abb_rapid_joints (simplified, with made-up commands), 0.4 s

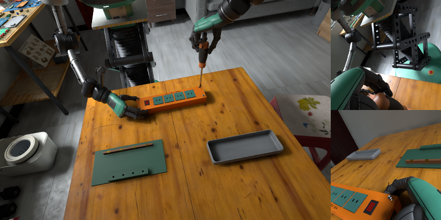R joints 15 13 -27 87 69 -42 4, 468 48 704, -20 81 -55, 97 24 0, 68, tips 15 6 124, 24 90 125, 6 88 125, -10 43 56, -22 42 51. L joints 114 66 -116 87 134 -93 -116, 430 318 903, 0 -6 -100, 67 74 -5, 24, tips 14 -27 124, 23 -65 125, 6 -67 126, -10 -43 56, -21 -38 54. Torso joints 218. Base. Camera 961 143 1237, -64 0 -77, 13 99 -10
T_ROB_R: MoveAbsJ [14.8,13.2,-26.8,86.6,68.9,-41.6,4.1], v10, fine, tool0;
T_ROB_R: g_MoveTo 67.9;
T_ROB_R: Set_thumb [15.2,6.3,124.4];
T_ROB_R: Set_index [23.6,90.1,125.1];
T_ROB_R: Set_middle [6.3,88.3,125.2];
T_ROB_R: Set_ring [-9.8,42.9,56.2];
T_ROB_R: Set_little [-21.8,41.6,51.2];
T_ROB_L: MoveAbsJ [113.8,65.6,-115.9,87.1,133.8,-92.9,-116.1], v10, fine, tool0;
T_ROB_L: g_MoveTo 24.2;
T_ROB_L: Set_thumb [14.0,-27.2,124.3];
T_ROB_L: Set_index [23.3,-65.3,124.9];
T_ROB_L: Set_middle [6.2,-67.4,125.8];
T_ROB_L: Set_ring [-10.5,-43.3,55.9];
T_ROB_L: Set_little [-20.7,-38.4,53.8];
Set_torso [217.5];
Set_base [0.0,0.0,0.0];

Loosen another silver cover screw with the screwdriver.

T_ROB_R: MoveAbsJ [14.8,13.2,-26.8,86.2,69.3,-41.6,3.7], v10, fine, tool0;
T_ROB_R: g_MoveTo 53.5;
T_ROB_R: Set_thumb [17.7,36.2,120.5];
T_ROB_R: Set_index [22.9,74.4,124.5];
T_ROB_R: Set_middle [6.4,71.7,122.4];
T_ROB_R: Set_ring [-10.1,42.4,56.0];
T_ROB_R: Set_little [-21.3,41.1,51.5];
T_ROB_L: MoveAbsJ [112.1,52.9,-116.1,82.3,123.9,-108.9,-145.7], v150, fine, tool0;
T_ROB_L: g_MoveTo 9.4;
T_ROB_L: Set_thumb [16.9,-54.4,115.1];
T_ROB_L: Set_index [21.6,-53.6,120.9];
T_ROB_L: Set_middle [5.7,-52.2,119.9];
T_ROB_L: Set_ring [-10.6,-43.4,55.5];
T_ROB_L: Set_little [-19.8,-38.4,54.0];
Set_torso [218.7];
Set_base [-0.1,-0.2,0.0];
